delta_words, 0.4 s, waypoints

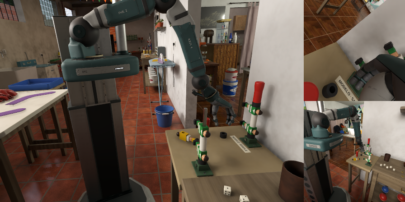R 320 380 737, 3 99 -16, 98 0 18, 42, tips 15 18 124, 21 75 126, 4 76 125. Base. Camera 467, -1 33 94, 100 4 0

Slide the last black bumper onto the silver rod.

R right 15 down 15 away 16 tipaway 2 close 1t500500500i500500500 B500500500
